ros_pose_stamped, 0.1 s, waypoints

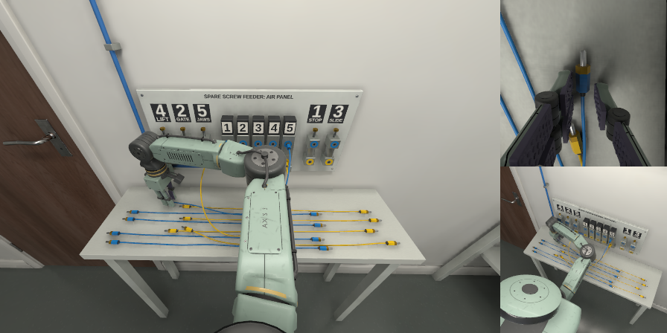R 732 303 24, 8 0 -100, 97 -23 7, 21. Base. Head 0 38. Camera 242 0 560, 79 0 -61, 0 -100 0
pose: {position: {x: 0.7319, y: 0.3028, z: 0.0237}, orientation: {x: 0.784, y: 0.620, z: 0.031, w: 0.022}}
gripper: {position: 0.0212}
base: {forward: 0.0000, left: 0.0000, turn_left: 0.000}
head: {pan: 0.000, tilt: 0.661}

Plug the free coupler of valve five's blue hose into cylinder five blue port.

pose: {position: {x: 0.7319, y: 0.3029, z: 0.0175}, orientation: {x: 0.784, y: 0.620, z: 0.031, w: 0.021}}
base: {forward: 0.0006, left: -0.0001, turn_left: 0.000}
head: {pan: -0.006, tilt: 0.661}
